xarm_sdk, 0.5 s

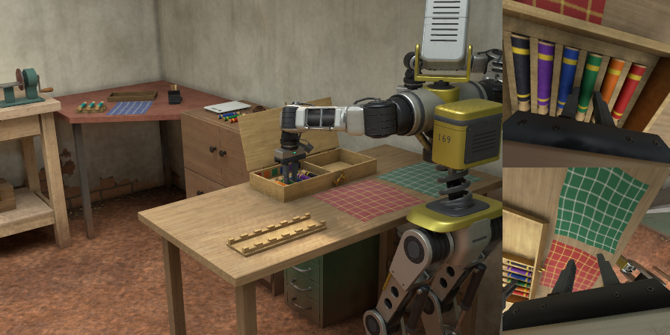R 358 -199 240, 0 0 -100, -77 -64 0, 40. L 573 176 36, 0 0 -100, -11 99 0, 26. Base. Camera -1274 1376 833, 83 -46 -32, -50 -87 -4
right.set_servo_cartesian([358.1, -198.7, 240.3, 179.9, -0.2, -50.2])
right.set_gripper_position(309)
left.set_servo_cartesian([572.8, 175.6, 36.0, -179.8, 0.0, -173.8])
left.set_gripper_position(202)
base.move(0.0, 0.0, 0.0)

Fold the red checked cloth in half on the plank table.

right.set_servo_cartesian([353.5, -177.5, 205.1, 179.8, -0.2, -56.3])
left.set_servo_cartesian([532.0, 168.3, 104.4, -179.8, -0.2, -189.8])
left.set_gripper_position(295)
base.move(-0.1, 0.0, 0.0)
